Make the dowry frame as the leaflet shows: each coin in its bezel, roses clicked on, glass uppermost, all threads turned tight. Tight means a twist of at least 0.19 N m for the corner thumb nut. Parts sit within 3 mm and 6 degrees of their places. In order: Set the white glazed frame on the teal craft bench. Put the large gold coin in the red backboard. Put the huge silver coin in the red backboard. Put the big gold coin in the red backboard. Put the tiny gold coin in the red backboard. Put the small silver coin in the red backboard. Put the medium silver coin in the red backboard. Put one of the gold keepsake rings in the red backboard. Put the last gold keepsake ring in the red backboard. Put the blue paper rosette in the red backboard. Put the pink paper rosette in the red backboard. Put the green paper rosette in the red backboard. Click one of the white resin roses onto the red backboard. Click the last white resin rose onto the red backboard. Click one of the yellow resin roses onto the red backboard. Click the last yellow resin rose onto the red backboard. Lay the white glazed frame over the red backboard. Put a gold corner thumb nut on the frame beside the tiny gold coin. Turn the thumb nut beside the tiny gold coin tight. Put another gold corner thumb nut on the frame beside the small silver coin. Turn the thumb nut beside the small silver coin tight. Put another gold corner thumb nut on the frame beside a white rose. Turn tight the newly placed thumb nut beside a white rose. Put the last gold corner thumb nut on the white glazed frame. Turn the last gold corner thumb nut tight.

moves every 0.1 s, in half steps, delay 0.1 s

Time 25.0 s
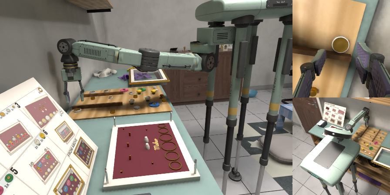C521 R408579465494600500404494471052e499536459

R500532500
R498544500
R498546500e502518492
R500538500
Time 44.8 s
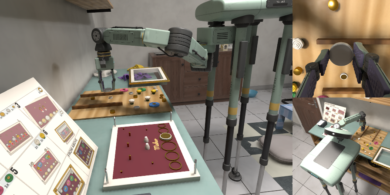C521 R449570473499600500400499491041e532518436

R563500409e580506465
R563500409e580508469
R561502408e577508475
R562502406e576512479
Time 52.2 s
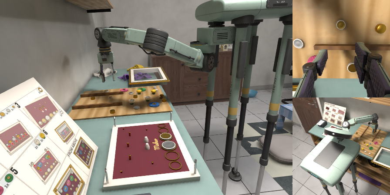C521 R439569518500600500400500491048e506517459

R455520581e453516570
R468534557e468520547
R481542533e479522524
R491538513e491518504
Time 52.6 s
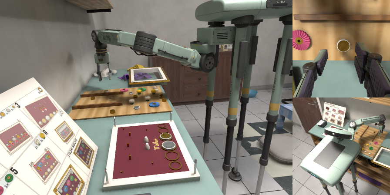C521 R430573535501600500400500491048e496520474

R497526504e496512497
R500512500e501504496
hold
hold
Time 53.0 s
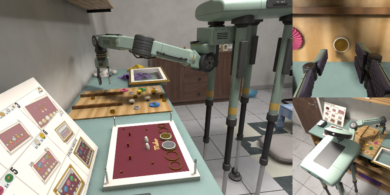C521 R429579537500600500400500491048e494523474

hold
R500514500
R500530500
R500544500
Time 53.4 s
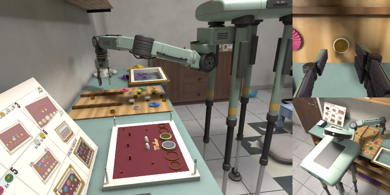C521 R429581537500600500400500491048e494524474

R500548500
R500538500
R500526500e498508498
R500512500
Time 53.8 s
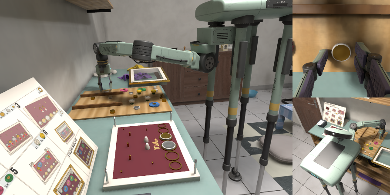C521 R429590537500600500400500491048e493529473

R500504500
hold
R500500500500500498480
hold
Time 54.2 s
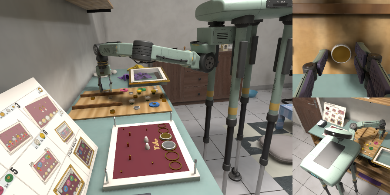C521 R429591537500600500400500491048e493529473

R500500500
hold
hold
hold
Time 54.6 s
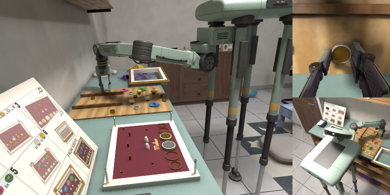C521 R429591537501600500400501491033e493529473

R500500500500500500494
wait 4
R500488500
R500470498
R501442496e507470504
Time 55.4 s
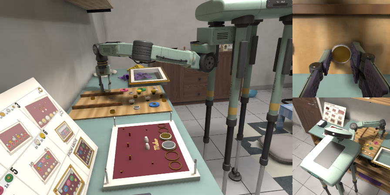C521 R429591537501600500400501491033e493529473

R504420489e515458499
R517420465e527460477
R531434439500500500500e538466453
R541458418e551476431
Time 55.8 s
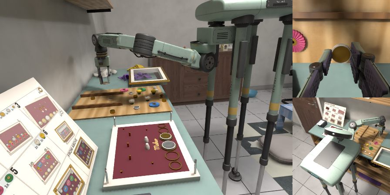C521 R431575533500600500400500491033e497521471

R548482406e559486422
R549498400e563496421
R549502398e566500424
R551502396e572502427
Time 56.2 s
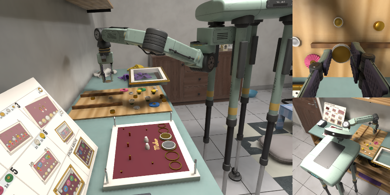C521 R440570514499600501400499491033e509517455

R551502400e572504435
R551502398e578504438
R551500398e579506444
R551500400e577508450
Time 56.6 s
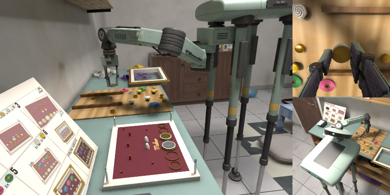C521 R452570492499600501400500491033e526518440

R551502400e578510457
R549502400e577510462
R549502400e576512468
R549500398e577510473
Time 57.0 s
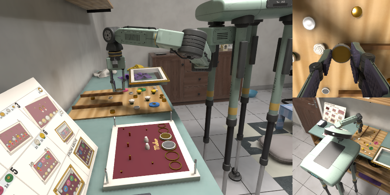C521 R462570470500600501400500491033e543520430

R551500398e576512477
R550500402e569514481
R551500400e568514485
R548500402e563510490
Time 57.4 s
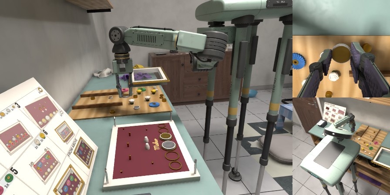C521 R474570448500600501400500491033e560523424

R549500400e561514492
R550500402e552514494
R551500398e547510497
R549500398e545510499
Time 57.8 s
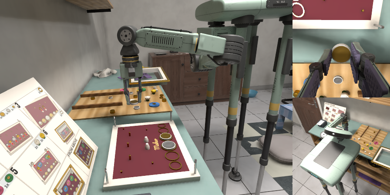C521 R484570426500600501400500491033e573526422

R548502402e537510499
R551502398e533508500
R550500402e526508501
R549500400e516508499
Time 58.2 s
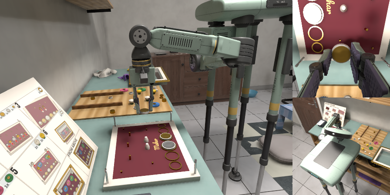C521 R495570404500600501400500491033e581528422

R549500400e512504500
R551504400e504502499
R551508400e498506498
R542528413e495516495
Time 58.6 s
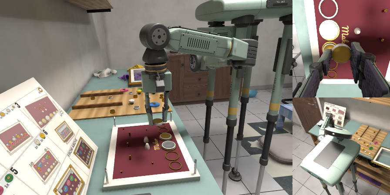C521 R506570382500600501400500491033e584530422

R533548429e499524496
R521558455
R508558481
R501546496
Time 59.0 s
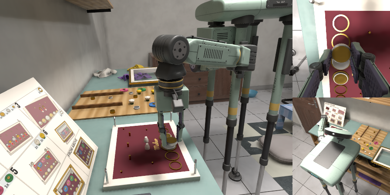C521 R514579367500600501400500491033e584535421

R498528502
R498512500
hold
hold
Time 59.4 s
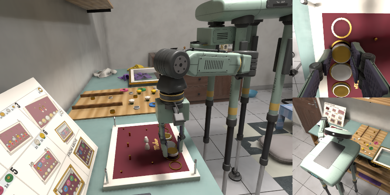C521 R514586366500600500400500491033e585539421

R500500502
hold
R500504502
R500506502
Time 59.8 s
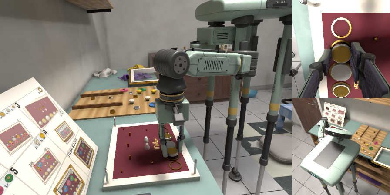C521 R514586366500600500400500491033e585539421

R502510500
R502510500
R500510500
R498508500
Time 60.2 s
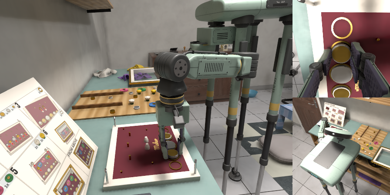C521 R514588367500600500400500491033e585540421

hold
R500502500
hold
hold
R500500500500500500511
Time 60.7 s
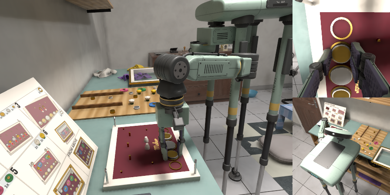C521 R514589367500600500400500491033e585540420

hold
hold
hold
R500498500
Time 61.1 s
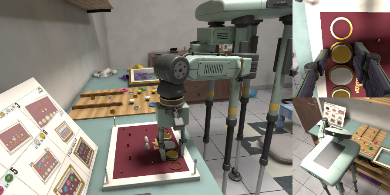C521 R514589367500600500400500491044e585540420

R500488500
R500472500e499478504
R497444505
R491426516500500500492
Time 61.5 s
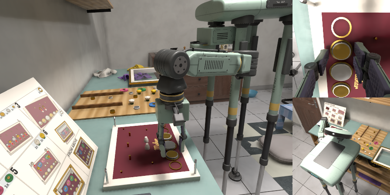C521 R514585367500600500400500491044e585538421

R477428542
R466442567e497466505
R457468583e503474507
R451488592
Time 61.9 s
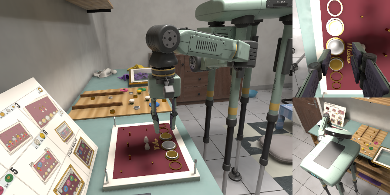C521 R510571375500600500400500491036e584531422

R450500596
R449500600e486496499
R450500598e482490500
R447500600e474494499
